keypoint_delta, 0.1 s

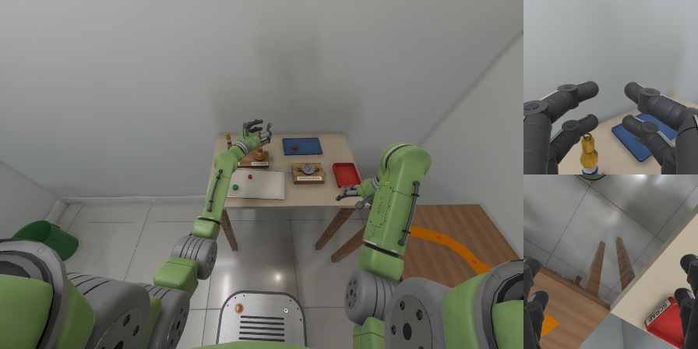R 328 596 290, -1 100 -1, -60 0 80, 126, tips 18 -74 147, 18 74 147, -18 74 147, -18 -74 147. L 10 537 641, 54 9 84, 84 0 -54, 24, tips 18 20 147, 18 -19 147, -18 -20 146, -18 20 147. Base. Camera 1530, 0 80 59, 100 0 0

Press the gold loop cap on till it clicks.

R500500500 L500510499505500498497500503t500500500i500500500m500499500r500500501 B500500500
